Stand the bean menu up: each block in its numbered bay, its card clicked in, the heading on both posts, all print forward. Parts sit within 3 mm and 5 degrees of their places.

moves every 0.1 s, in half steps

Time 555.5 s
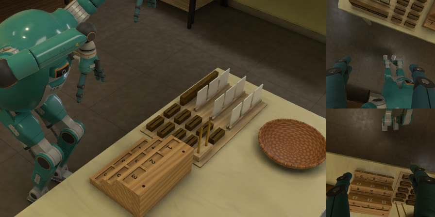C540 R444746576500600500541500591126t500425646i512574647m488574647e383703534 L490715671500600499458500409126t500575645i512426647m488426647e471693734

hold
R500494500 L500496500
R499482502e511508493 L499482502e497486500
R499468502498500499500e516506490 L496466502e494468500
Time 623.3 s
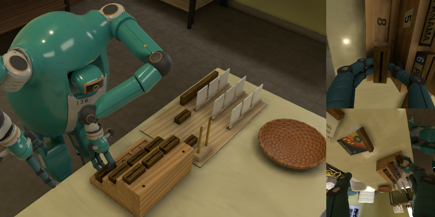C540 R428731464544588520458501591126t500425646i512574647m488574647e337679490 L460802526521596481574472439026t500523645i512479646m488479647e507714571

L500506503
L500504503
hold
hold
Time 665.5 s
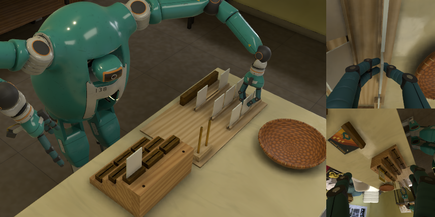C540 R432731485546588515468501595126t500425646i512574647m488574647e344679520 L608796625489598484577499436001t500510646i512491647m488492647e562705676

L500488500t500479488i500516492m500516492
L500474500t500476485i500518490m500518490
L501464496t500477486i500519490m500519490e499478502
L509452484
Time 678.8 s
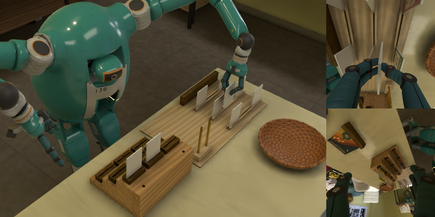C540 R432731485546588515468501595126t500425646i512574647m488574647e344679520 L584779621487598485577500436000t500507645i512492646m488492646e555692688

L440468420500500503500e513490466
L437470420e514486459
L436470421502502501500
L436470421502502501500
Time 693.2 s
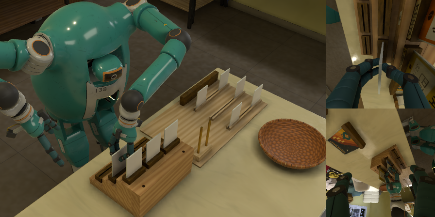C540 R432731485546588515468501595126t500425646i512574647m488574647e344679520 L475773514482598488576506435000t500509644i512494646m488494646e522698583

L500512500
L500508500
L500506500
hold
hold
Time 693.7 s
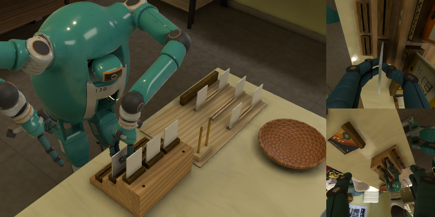C540 R432731485546588515468501595126t500425646i512574647m488574647e344679520 L475774514482598488576506435000t500509644i512494646m488494646e522699583

L500510500
L499518502
L499520502
L502520501
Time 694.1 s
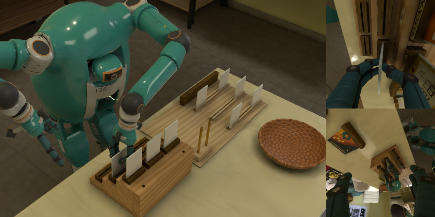C540 R432731485546588515468501595126t500425646i512574647m488574647e344679520 L475776514482598488576506435000t500509644i512494646m488494646e522700583

hold
L500510500501500498500
L500506500
L500500500
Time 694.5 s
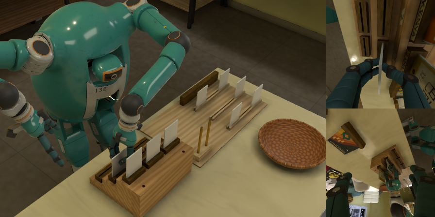C540 R432731485546588515468501595126t500425646i512574647m488574647e344679520 L475777514482598488576506435000t500509644i512494646m488494646e522701583

L500494500
L500492500
L500492500
hold
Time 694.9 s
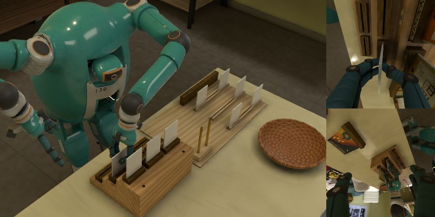C540 R432731485546588515468501595126t500425646i512574647m488574647e344679520 L475776514483598489576506435000t500509644i512494646m488494646e522700583

L500498500
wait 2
L500504500t500489495i500509496m500509496
L500508500t500500499i500501500m500501500
L499508502t500501500i500499500m500499500
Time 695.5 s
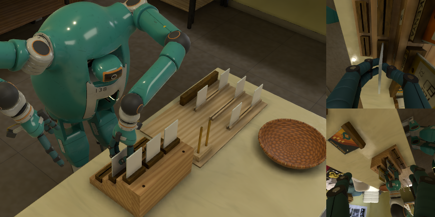C540 R432731485546588515468501595126t500425646i512574647m488574647e344679520 L475776514483598489576506435000t500509644i512493646m488493646e522700583

Lt500502500i500497500m500497500
Lt500503500i500496500m500496500
hold
Lt500503500
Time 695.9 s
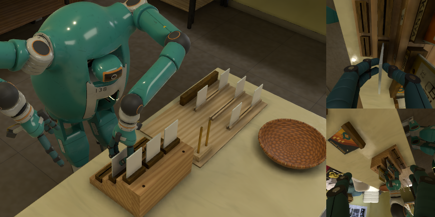C540 R432731485546588515468501595126t500425646i512574647m488574647e344679520 L475777514483598489576506435006t500513644i512490646m488490646e522700583

Lt500501500i500497500m500497500
Lt500501500i500497500m500497500
L500496500t500501501i500497500m500497500
L500490500
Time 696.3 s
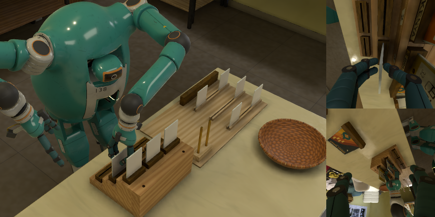C540 R432731485546588515468501595126t500425646i512574647m488574647e344679520 L475776514483598489576506435010t500514645i512487646m488487646e522700583

L501480498t500502501i500498500m500498500
L501470498
L500452500
L502440504
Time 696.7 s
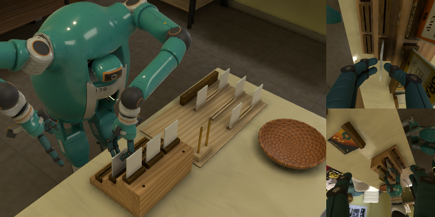C540 R432731485546588515468501595126t500425646i512574647m488574647e344679520 L475768514483598488576506435014t500516645i512485646m488485646e522697583

L513446519
L527462539
L545474562500500500500
L559484579
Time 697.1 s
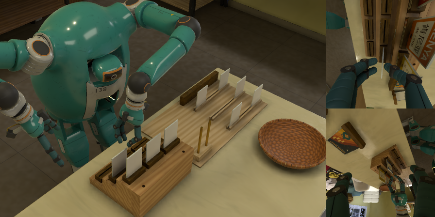C540 R432731485546588515468501595126t500425646i512574647m488574647e344679520 L482760524483598488576505435014t500516645i512485646m488485646e530689590

L565492587498500499500
L568500587
L569506585e563484580
L572510582
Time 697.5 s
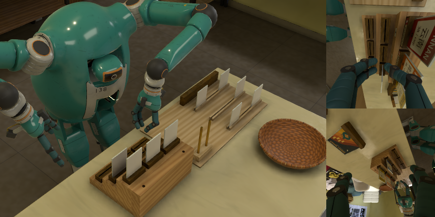C540 R432731485546588515468501595126t500425646i512574647m488574647e344679520 L496760542484598487576504435014t500516645i512485646m488485646e546685607

L572510582501500498500
L573512581
L573514581
L573516581
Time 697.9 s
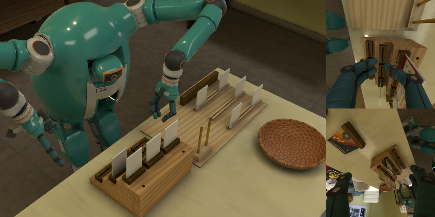C540 R432731485546588515468501595126t500425646i512574647m488574647e344679520 L512763560484598487576503435014t500516645i512485646m488485646e557685627

L573516581501500498500
L574516579e520502599
L574516579e512502597
L573516578e508506602
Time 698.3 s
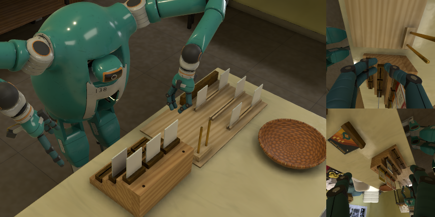C540 R432731485546588515468501595126t500425646i512574647m488574647e344679520 L528766577485598487576503435014t500516645i512485646m488485646e561686649

L573516578498500499500e499508599
L574518579e493508597
L576516578e487506592
L574518579e484510584
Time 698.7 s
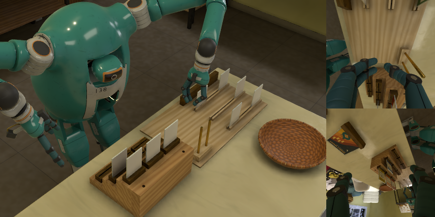C540 R432731485546588515468501595126t500425646i512574647m488574647e344679520 L544770594485598486576502435014t500516645i512485646m488485646e560688670

L576512578500498497500e478502578
L574516579
L574514577
L576514578
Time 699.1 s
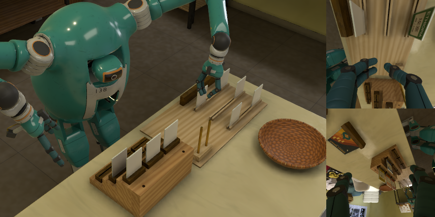C540 R432731485546588515468501595126t500425646i512574647m488574647e344679520 L560773610486598485577501436014t500516645i512485646m488485646e555689686

L576514578
L576514578
L576512578
L576510578500500497500
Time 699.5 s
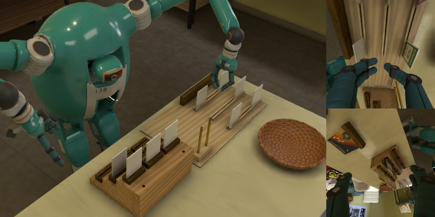C540 R432731485546588515468501595126t500425646i512574647m488574647e344679520 L577776627486598485577501436014t500516645i512485646m488485646e551690695

L576510578
L574510579
L576508581
L576508578498500499500
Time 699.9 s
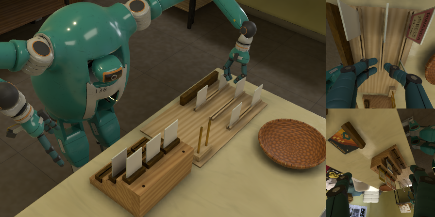C540 R432731485546588515468501595126t500425646i512574647m488574647e344679520 L593778644487598485577500436014t500516645i512485646m488485646e549690698

L569512570
L560516562
L543520545
L525520526e509502484
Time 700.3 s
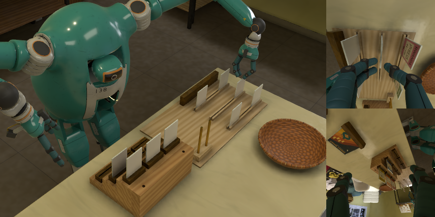C540 R432731485546588515468501595126t500425646i512574647m488574647e344679520 L604782656487598484577500436014t500516645i512485646m488485646e550693696

L512512510e508502491
L504502501e500498497
hold
hold
